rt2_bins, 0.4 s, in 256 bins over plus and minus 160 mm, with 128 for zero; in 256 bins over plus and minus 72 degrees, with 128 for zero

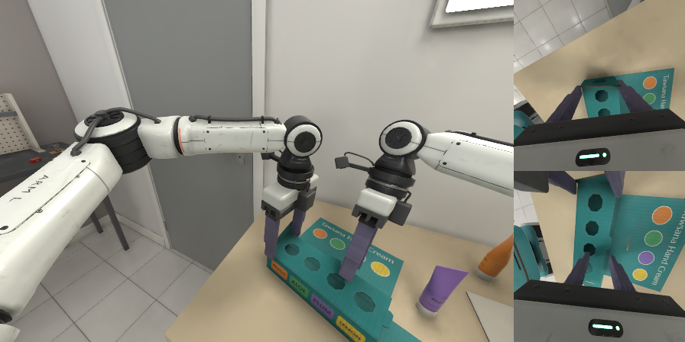R 465 -25 935, -28 12 -95, 90 -32 -31, 47. L 478 122 927, 1 5 -100, 94 -34 0, 88. Base. Camera 153 40 1272, 81 38 -44, 43 -90 0

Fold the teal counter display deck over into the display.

0 95 84 130 132 108 125 60 128 128 128 128 127 128 56 128 128 128
